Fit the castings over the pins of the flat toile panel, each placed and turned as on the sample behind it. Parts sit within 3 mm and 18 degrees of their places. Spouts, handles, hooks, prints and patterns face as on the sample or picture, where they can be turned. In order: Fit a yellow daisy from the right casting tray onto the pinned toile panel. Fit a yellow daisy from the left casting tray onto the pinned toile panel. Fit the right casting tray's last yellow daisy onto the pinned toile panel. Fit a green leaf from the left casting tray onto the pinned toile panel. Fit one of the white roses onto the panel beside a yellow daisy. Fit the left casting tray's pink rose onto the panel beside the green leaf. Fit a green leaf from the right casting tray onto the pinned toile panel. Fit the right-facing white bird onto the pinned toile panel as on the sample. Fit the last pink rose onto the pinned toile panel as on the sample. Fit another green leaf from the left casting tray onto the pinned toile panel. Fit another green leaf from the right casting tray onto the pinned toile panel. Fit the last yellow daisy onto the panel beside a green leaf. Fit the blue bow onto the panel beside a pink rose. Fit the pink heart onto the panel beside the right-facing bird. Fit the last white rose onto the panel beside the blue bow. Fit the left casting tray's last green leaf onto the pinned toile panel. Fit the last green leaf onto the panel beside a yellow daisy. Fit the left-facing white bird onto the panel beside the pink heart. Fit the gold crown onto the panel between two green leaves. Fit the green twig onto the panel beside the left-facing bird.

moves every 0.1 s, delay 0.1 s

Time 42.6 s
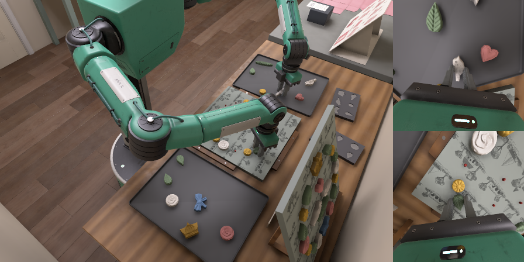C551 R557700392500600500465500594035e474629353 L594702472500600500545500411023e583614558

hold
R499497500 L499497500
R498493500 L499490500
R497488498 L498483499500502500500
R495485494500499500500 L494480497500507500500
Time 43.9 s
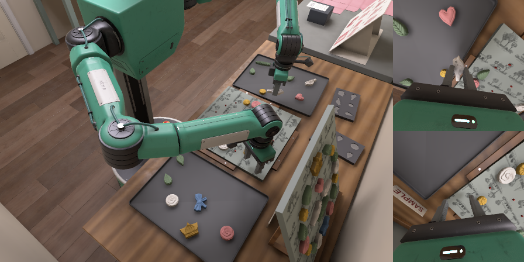C551 R548691370500600500454500589053e459625344 L582690459500600500469500405023e584610548

R482499462500493500500 L477499479500539500500
R482499463500493500500 L477499480500539500500
R482499463500494500500e482498494 L477500480499539500500e500502475
R481499463500494500500 L477501480499539500500e499501473
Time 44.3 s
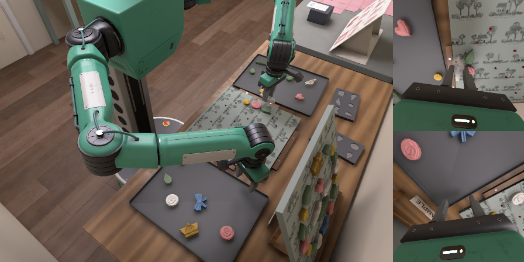C551 R541691354500600500445500583053e448625340 L573691450500600500421500438023e585610538

R482500463500493500500 L477503480500539500500e499504473
R482504463500493500500 L477504480500540500500e498506472
R482508463499494500500 L477505480500539500500e497506472
R482510464499494500500 L478504480499538500500e496507472
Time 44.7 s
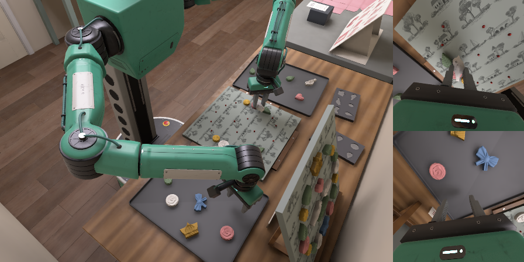C551 R533692337500600501437499578053e440624337 L563692441500600500400500493023e584611527

R484508468500494500500 L480503482499535500500e496504476
R487505474500495500500 L484502486499529500500
R491502481499497500500 L488501490500521500500
R495500490499498500500 L493500495500512500500
